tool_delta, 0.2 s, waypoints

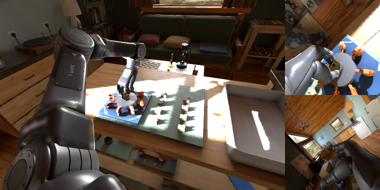R 493 -69 -124, 73 9 68, 68 -23 -70, 96, tips 15 -12 123, 21 106 124, 4 106 125, -13 107 122, -28 104 102. L -103 445 544, 0 100 1, 49 -1 87, 26, tips 18 -29 124, 24 -71 125, 6 -68 124, -10 -43 55, -22 -42 50. Base. Head 49 38. Camera 531, -3 64 77, 100 4 0

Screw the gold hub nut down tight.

R501499500500500500500 L502500500500500505485t494471488i498515496m500511496r500501500l500500501 B500500500 E496499
